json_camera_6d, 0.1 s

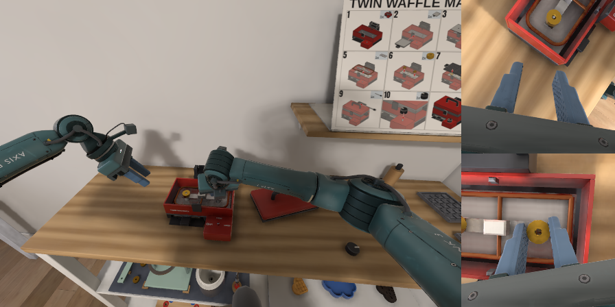R -43 129 579, -9 48 87, 98 -9 15, 25. L -262 73 529, 47 62 64, 32 55 -77, 36. Base. Head 4 36. Camera 523, 0 -81 -58
{"right": {"position": [-0.043, 0.129, 0.579], "rotation": [-0.152, -0.872, 0.466, 0.985, -0.093, 0.148], "gripper": 0.025}, "left": {"position": [-0.262, 0.073, 0.529], "rotation": [0.824, -0.563, -0.057, 0.322, 0.550, -0.770], "gripper": 0.036}, "base": [0.000, 0.000, 0.000], "head": [0.073, 0.621]}

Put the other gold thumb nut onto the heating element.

{"right": {"position": [-0.043, 0.133, 0.582], "rotation": [-0.152, -0.872, 0.465, 0.985, -0.093, 0.147], "gripper": 0.000}, "left": {"position": [-0.262, 0.073, 0.529], "rotation": [0.824, -0.563, -0.058, 0.322, 0.551, -0.770], "gripper": 0.036}, "base": [0.000, 0.000, 0.000], "head": [0.073, 0.624]}
